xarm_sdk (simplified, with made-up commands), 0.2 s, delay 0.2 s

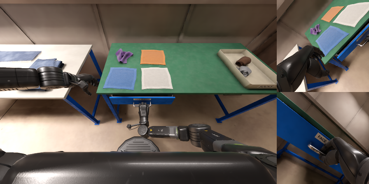R 414 -23 722, 72 0 -69, 69 0 72, 0, tips 16 39 124, 23 49 123, 5 47 124, -12 50 121, -27 55 110. L 400 272 972, 0 0 -100, -97 26 0, 50, tips 15 -14 124, 21 -79 125, 4 -79 125, -13 -80 122, -28 -82 109. Base. Head 0 54. Camera 73 2 1413, 57 0 -82, 0 -100 0
right.set_servo_cartesian([414.4, -22.6, 721.6, 134.0, 0.2, 90.1])
right.set_gripper_position(0)
right.move_thumb(15.6, 38.5, 123.6)
right.move_index(22.8, 48.8, 123.4)
right.move_middle(5.2, 46.5, 123.8)
right.move_ring(-12.3, 49.8, 121.5)
right.move_little(-27.3, 54.6, 109.6)
left.set_servo_cartesian([399.8, 271.8, 972.1, 179.9, 0.1, -104.9])
left.set_gripper_position(446)
left.move_thumb(15.2, -14.0, 124.5)
left.move_index(21.1, -79.5, 125.5)
left.move_middle(4.1, -79.2, 125.4)
left.move_ring(-12.6, -80.4, 122.0)
left.move_little(-27.5, -81.9, 109.3)
base.move(0.0, 0.0, 0.0)
head.move(0.0, 54.3)

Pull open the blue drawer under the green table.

right.set_servo_cartesian([405.1, -21.7, 724.4, 134.1, -0.2, 89.9])
right.move_thumb(19.2, 70.9, 107.1)
right.move_index(19.9, 37.8, 118.0)
right.move_middle(5.2, 40.5, 119.7)
right.move_ring(-11.5, 45.1, 119.1)
right.move_little(-27.2, 52.5, 108.4)
left.set_servo_cartesian([399.4, 271.7, 972.2, 180.0, 0.1, -104.9])
left.set_gripper_position(447)
left.move_thumb(15.3, -13.9, 124.5)
left.move_index(20.8, -79.9, 125.5)
left.move_middle(4.1, -79.1, 125.4)
left.move_ring(-12.6, -80.2, 122.0)
left.move_little(-27.5, -81.7, 109.3)
